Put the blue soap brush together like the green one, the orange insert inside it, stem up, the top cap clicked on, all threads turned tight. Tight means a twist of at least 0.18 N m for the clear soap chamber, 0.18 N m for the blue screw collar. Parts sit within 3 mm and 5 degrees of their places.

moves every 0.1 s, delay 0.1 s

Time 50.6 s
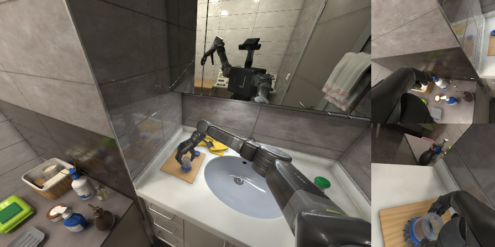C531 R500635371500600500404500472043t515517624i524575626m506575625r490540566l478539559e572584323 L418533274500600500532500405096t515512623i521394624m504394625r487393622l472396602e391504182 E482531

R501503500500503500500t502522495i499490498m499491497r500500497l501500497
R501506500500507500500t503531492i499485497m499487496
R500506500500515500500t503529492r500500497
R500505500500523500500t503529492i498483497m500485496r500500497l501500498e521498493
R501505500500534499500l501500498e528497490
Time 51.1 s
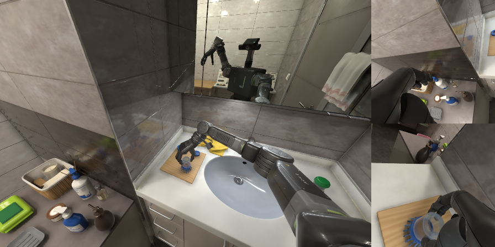C531 R500635371500600500402500480040t515519624i524574625m506574625r490540563l479540557e574584323 L418533274500600500532500405096t515512623i521394624m504394625r487393622l472396602e391504182 E482531

R501505500500542499500t503530492m500486496r500500497l500500498e530497488
R501505499500546500500i498484496l500500498e526498489
R501505499500546500500r500501497l500500498e518501491
R501505499500545500500
R501505499499546500500r500501498l500501498
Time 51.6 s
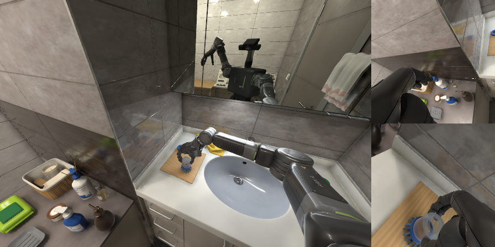C531 R500636371501600501410500543040t514519624i524573625m506573625r490540559l479540553e586583319 L418534274500600500532500405096t515512623i521394624m504394625r487393622l472396602e391504182 E482531

R501505499499548500500
R501505499500551500500
R500505499500553499500t505530492r500501499l500501499
R500505499500555499500
R500505499499555499500
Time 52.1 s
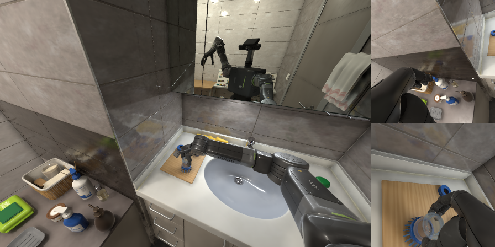C531 R500636371500600500466500594040t513519624i524573625m506573625r490541557l478541551e582587318 L418534274500600500532500405096t515512623i521394624m504394625r487393622l472396602e391504182 E482531

R500505499500547500500r499501499e461513507
R500505499500537499500e468508506
R500504499500522499500
hold
hold
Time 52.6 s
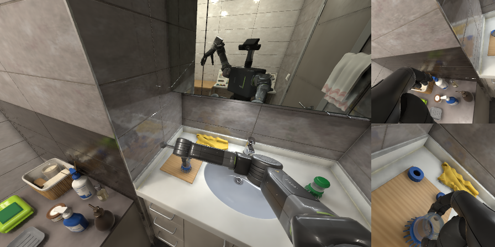C531 R501635371500600501533500594040t514519624i524573625m506573625r489543556l478542551e567592321 L418533274500600500532500405096t515512623i521394624m504394625r487393622l472396602e392504182 E482531

hold
R500503500499499500500t503517497i499491499m500492498
R500501500499498500500t500502500i500499500m500499500
R500500500499498500500t500499500i500501500m500501500
R500499500500498500500t500499500i500501500m500501500
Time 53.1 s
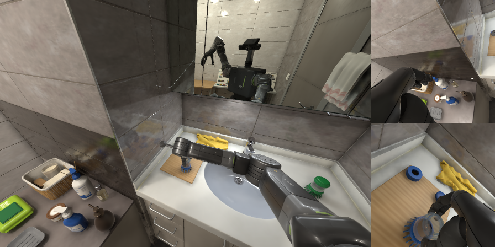C531 R501635371500600500534500594042t514517624i524575626m506574625r489543556l478542551e567592321 L418533274500600500532500405096t515512623i521394624m504394625r487393622l472396602e391504182 E482531

R500499500500496500500t500499500i500502500m500502500
R500499500500493500500t500498500i500502500m500502500
R500499500500486500500t500492500i500508500m500508500r500498502l500499501
R500499500500478500500t501493500i500507500r500498506l501498505
R501500500500465500500t501496500m500505500r500500505l500499504
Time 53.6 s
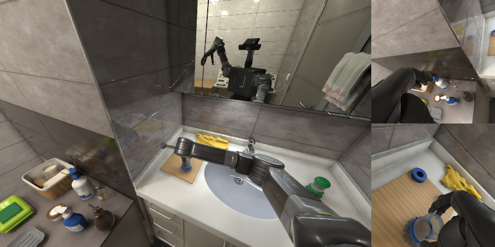C531 R500635371500600500521500598054t514512625i524581626m506580625r490541557l478541551e569591321 L418533274501600500532500405096t515512623i521394624m504394625r487393622l472396602e392504182 E482531

R501500500500454500500i500501500r500500503l501499503
R502499500499448500500t500501500r500500502l500500502e538485491
R501498501499446501500
R500498501500449501500r500500502l500500502e523481496
R500500501500451502500r500500502
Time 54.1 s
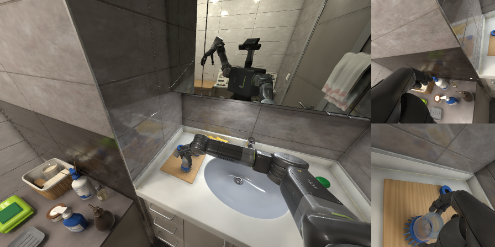C531 R500635371502600499448502585058t515510624i524583626m506583625r490541562l478540556e583587318 L418533274500600500532500405096t515512623i521394624m504394625r487393622l472396602e391504182 E482531

R500499501500453501500r500500502l501500502
R500499501500454501500r500500502
R499498501500454501500
R499499501500453501500l500500501
R499499501500454501500r500499501
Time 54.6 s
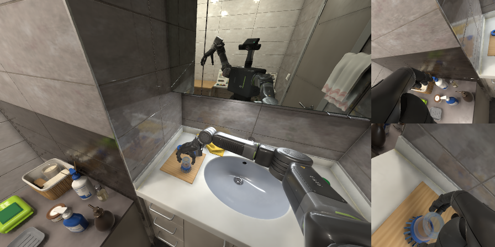C531 R500636371501600500403501526058t515510624i524583626m506583625r490541565l479540559e585582319 L418534274500600500532500405096t515512623i521394624m504394625r487393622l472396602e391504182 E482531

R499498500500459501500
R499498499500469501500e476497510
R500499499500482500500
hold
hold
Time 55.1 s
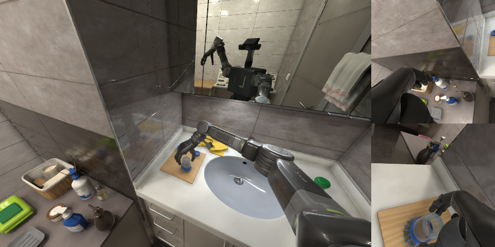C531 R500635371500600500403500475058t515510624i524583626m506583625r490540566l478539559e574582323 L418534274500600500532500405096t515512623i521394624m504394625r487393622l472396602e391504182 E482531

hold
hold
hold
R500499500500499500500t500503500i500497500m500497500
R501499500500497500500t500505500i500495500m500495500
Rm500495500
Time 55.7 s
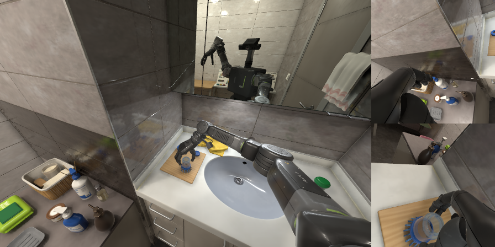C531 R500635371500600500404500474055t515512625i524582626m506581625r490540566l478539559e573582323 L418534274500600500532500405096t515512623i521394624m504394625r487393622l472396602e391504182 E482531

Rt500504500i500495500m500495500
Rt500504500i500495500m500495500
R500500500t500504500i500494500m500495500
Rt500504500i500494500m500499500
Rt500505499i499497499m500498499
R501503500500503500500t501517497i499492498m500493498r500501498l501500498
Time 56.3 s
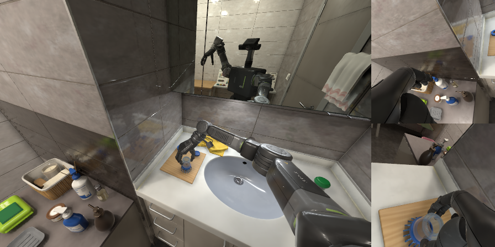C531 R500635371500600500404500472043t515517625i524574626m506575625r490540566l478539559e573582324 L418534274500600500532500405096t515512623i521394624m504394625r487393622l472396602e391504182 E482531

R501506500500507500500t502527493i498487497m499487496r500500497
R501506500500515500500t503530492i498485497m499486496l501500497
R501505500500523500500t503530492i498484497m499485496r500500497
R501505500500534499500r500500497l501500498
R501505500500542499500m500486496r500500497l500500498
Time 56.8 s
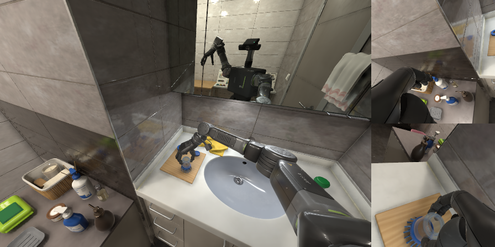C531 R500636371500600500401500489039t515519624i524573625m506573625r490540563l479540556e577583322 L418534274500600500532500405096t515512623i521394624m504394625r487393622l472396602e391504182 E482531

R501505500500546500500r500500497l500500498
R502505500500546500500
R502505499500545500500r500501497l500501498
R501505499500546500500
R501505499499546500500
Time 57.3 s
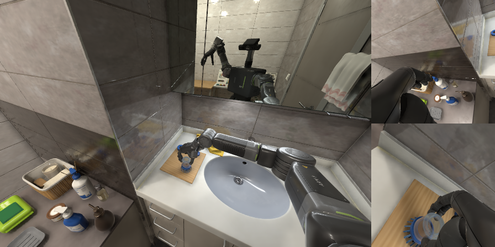C531 R500636371501600500417500555039t514519624i524573625m506573625r490540559l479540554e587581318 L418534274500600500532500405096t515512623i521394624m504394625r487393622l472396602e391504182 E482531

R501505499499549500500r500501499l500501498
R501505499499553499500
R501505499500556499500
R501505499500556499500t505530491r500501499
R501504499500548499500
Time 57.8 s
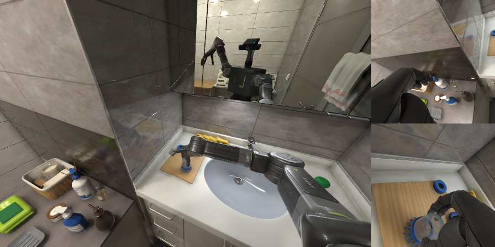C531 R500636371500600500482500598039t514519624i524573625m506573625r490541557l478541551e580587320 L418534274500600500532500405096t515512623i521394624m504394625r487393622l472396602e391504182 E482531

R500504499499537499500
R500504499499523499500
hold
hold
hold
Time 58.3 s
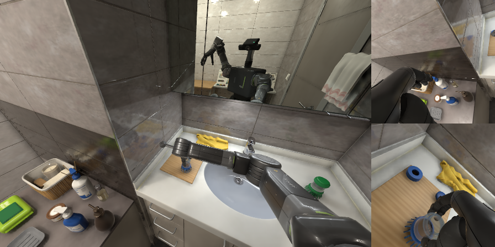C531 R501636371500600500535500594039t515519624i524573626m506573625r490542556l478541551e567592322 L418534274500600500532500405096t515512623i521394624m504394625r487393622l472396602e392504182 E482531

R501502499499499500500t502518496i498490498m500491498r500501500
R501501499499498500500t500503500i500498500m500498500r500501500
R500500499t500499500i500501500m500501500r500499500
R500499499500498500500t500499500i500501500m500501500r500499500
R500498500500497500500t500499500i500502500m500502500
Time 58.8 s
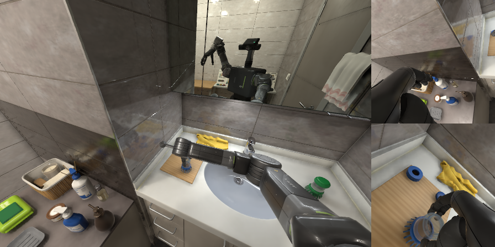C531 R501636371500600500533500594043t515517624i525575626m506575625r490542556l478541551e567592321 L418534274500600500532500405096t515512623i521394624m504394625r487393622l472396602e391504182 E482531

R501499500500493500500t500498500i500502500m500502500
R501499501499485500500t500493500i500507500m500508500r500499502l500499502e514493499
R501499500500474500500i500507500m500508500r500499504l500499503
R501499501500460500500t500496500i499505500m500505500l500500505
R501500500500448500500r500499506l500500504
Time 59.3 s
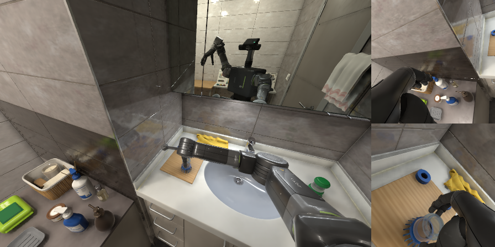C531 R501636371501600500509500600057t515511624i524582626m506583625r490541559l478540553e572590321 L418534274501600500532500405096t515512623i521394624m504394625r487393622l472396602e392504182 E482531

R501499500500442501500m501500500e539483491
R501499500500441501500r500500504l500500502
R500498501500446501500r500500503l501499503e519479499
R500499502500451501500
R499498502500455501500l501499502
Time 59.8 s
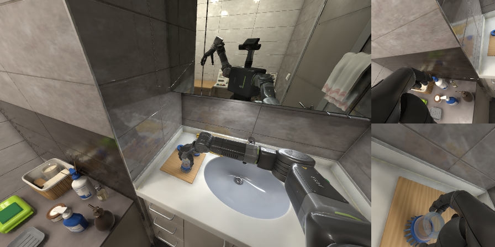C531 R500636371502600500428501569058t515510624i523583626m507583625r490540566l478540558e586583318 L418533274500600500532500405096t515512623i521394624m504394625r487393622l472396602e391504182 E482531

R499499501500456501500
R499498501500456501500
R500499500500458501500
R500499500500462501500
R499499500500470501500
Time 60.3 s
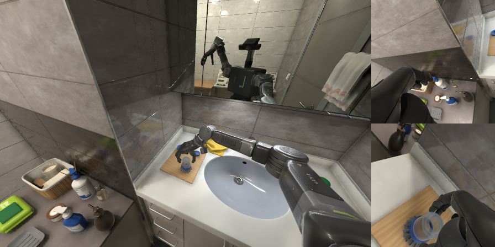C531 R500635371501600501400500506058t515510624i523583626m507583625r491540566l479539559e582581320 L418533274500600500532500405096t515512623i521394624m504394625r487393622l472396602e391504182 E482531

R499499500500483500500
R500499500500493500500
hold
hold
hold
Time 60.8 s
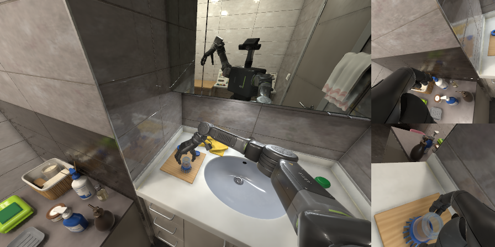C531 R500635371500600500401500485058t515510624i523583626m507583625r491540566l479539559e576582322 L418533274500600500532500405096t515512623i521394624m504394625r487393622l472396602e391504182 E482531

hold
R500499499500499500500t500505500i500496500m500496500
R500499499500498499500m500495500
Rt500505500i500496500m500495500
R501500500500499500500t500504500i500495500m500495500
R501500500t500504500i500495500m500495500
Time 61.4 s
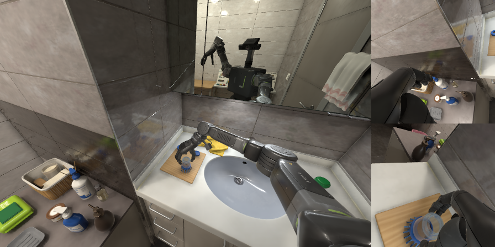C531 R500635371501600500401501483048t515515624i523579626m507578625r491540566l479539559e576582323 L418533274500600500532500405096t515512623i521394624m504394625r487393622l472396602e391504182 E482531

Rt500504500i500494500m500495500
Rt501500500i500499500m500499500
Rt501511499i500494499m500495499r500500498l500500499
R501504500500502500500t502523495i499489497m499490497r500500497l500500497
R501508500500504500500t502531492i499485496m499486495
R501510499500509500500t502529492r500500497l501500497
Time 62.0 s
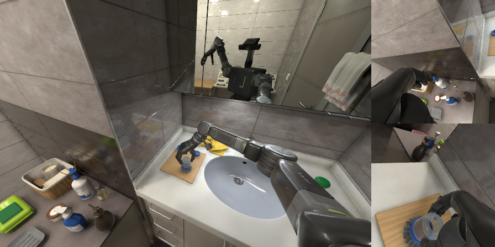C531 R500636371500600500401500484041t515518624i524574626m506574625r491540565l479539558e576582322 L418533274500600500532500405096t515512623i521394624m504394625r487393622l472396602e391504182 E482531

R500512500500513499500t503530492i498484497m500486496r500500497l501501498
R501512500499520499500l501501498e514500494
R501511500499525499500r500500497l500500498e517498493
R502511500499533500500e521497492
R502512500499539500500r499500497l500500498e520498492
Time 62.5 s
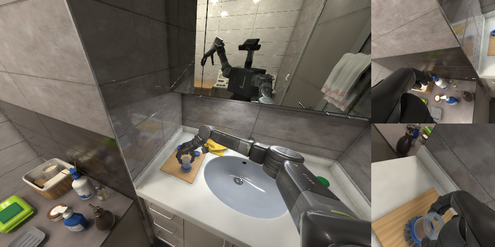C531 R500637372500600501400500508040t514518624i524573625m506573624r491540561l479540554e581582322 L418534274500600500532500405096t515512623i521394624m504394625r487393622l472396602e391504183 E482531

R501512499499543500500e515509490
R501511499499544499500e507517490
R501511499499546499500r500501499l500501499
R501512499499550499500
R501511499500552500500
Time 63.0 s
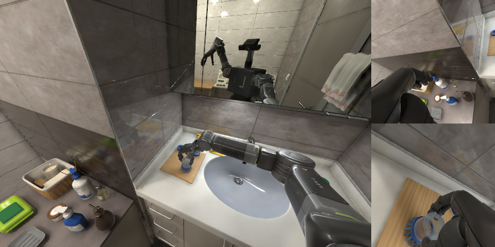C531 R500637372500600500427500568040t513519624i524573625m506573624r490540558l479540552e586585318 L418534274500600500532500405096t515512623i521394624m504394625r487393622l472396602e391504183 E482531

R501511499500550500500r500501499l500501499
R501511499499545499500
R501511500499538499500
R502511499499532499500t507530492r500502499e474510505
R503511499499529499500
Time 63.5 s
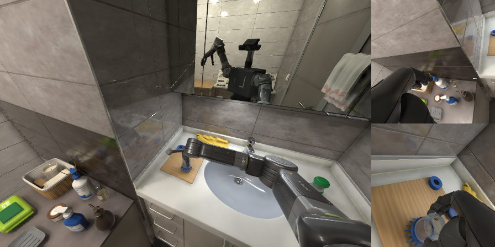C531 R500637372499600501493499600039t508519624i525572625m507574625r490541557l478542551e577592319 L418534274500600500532500405096t515512623i521394624m504394625r487393622l472396602e391504183 E482531

R503511499499528499500
R503510499498523499500
R503510499498518499500
R503510499498511499500
hold
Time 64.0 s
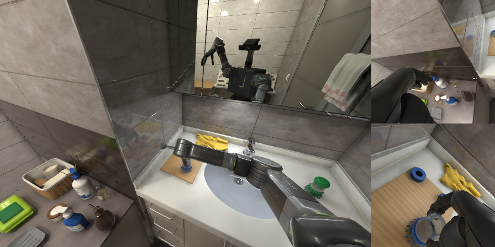C531 R500637371500600501531499595038t505520623i525571625m507574625r490543556l478542551e568594321 L418534274501600500532500405096t515512623i521394624m504394625r487393622l472396602e392504182 E482531

Rt514529493m499484496
hold
Rt514528494m498485496
R503508499499499500500t507514498i498494499m499493498
R503505499499496500500t499500500i500500501m500499500
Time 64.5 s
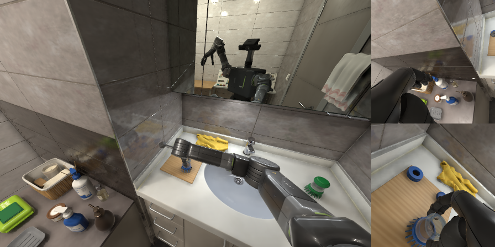C531 R500637371500600501534499594038t505520623i525571625m507574625r490543556l478542551e566594321 L418534274501600500532500405096t515512623i521394624m504394625r487393622l472396602e392504182 E482531

R503501499498495500500t500499500i500501500m501501500
R502498499498495499500t500499500i500501500m500501500
R501495499499496500500t500499500i500502499m500502500
R501495500t500498500i500503500m500503500
R501492500t504491500i499510500m500509500r500498503l500500502
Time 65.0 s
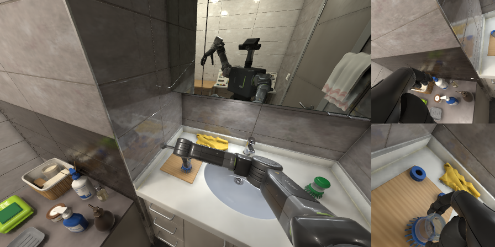C531 R501636370501600499527500596043t505517623i525574625m507577625r490543556l478542551e568593320 L418534274501600500532500405096t515512623i521394624m504394625r487393622l472396602e391504182 E482531

R500487500t507489501i499512500m499511500r500498506l501498505
R500478502500499500500t508492501m499507500r500499504l500499503
R499470506500497500500t506497501i499504500r500499503l500498505e500484507
R496471520500493500500r500500502l500499504
R492482539500488500500t502500500
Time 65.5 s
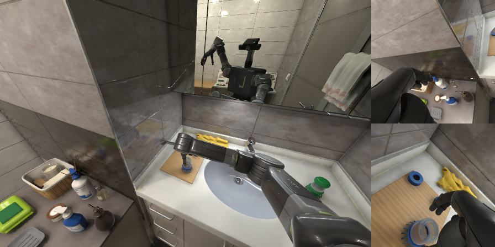C531 R501628371500600500525500597065t513506624i524586625m506587625r490541561l478540555e569590322 L418534274501600500532500405096t515512623i521394624m504394625r487393622l472396602e391504182 E482531

R489496553500485500500r500500502
R488507558500485500500r500500502l501500501
R488514558501485500500
R489520557501486501500r500500502
R490523551501487501500
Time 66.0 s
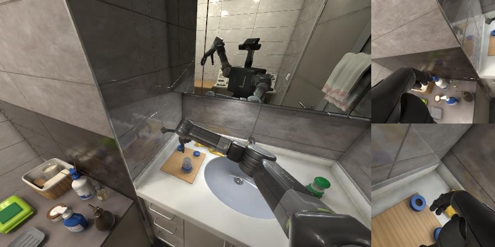C531 R496627394501600499504501600065t515507624i524587625m506587625r490541564l479539559e560585325 L418534274500600500532500405096t515512623i521394624m504394625r487393622l472396602e391504182 E482531

R492525542501488501500
R494524529501490500500
R498520517502493500500
R499514507
R501507502
